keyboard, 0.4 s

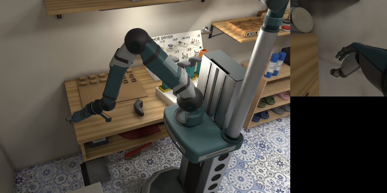R -350 855 904, -48 61 62, -79 0 -62, 43, tips 15 18 124, 24 76 125, 6 76 125. Base. Camera 1751, 1 62 78, 100 -1 0

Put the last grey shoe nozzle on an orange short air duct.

B -121 0 0.0
